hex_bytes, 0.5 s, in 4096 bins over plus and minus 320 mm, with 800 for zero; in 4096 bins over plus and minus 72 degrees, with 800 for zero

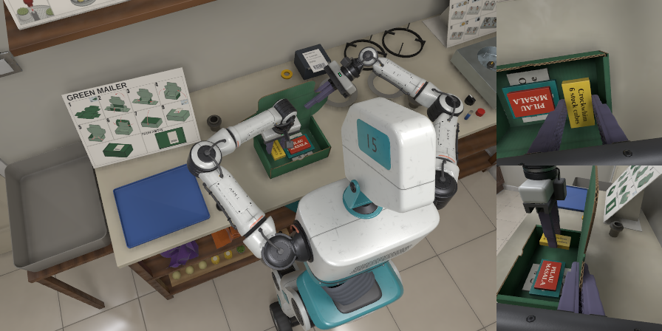R 192 1118 872, -76 58 -31, -38 0 92, 3. L 75 1200 740, -6 99 12, -92 -1 -38, 43. Base. Camera 1280, -2 87 48, 100 2 0

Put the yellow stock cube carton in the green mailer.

800800800800800800FFF8307ED9608007FE802B91800800800
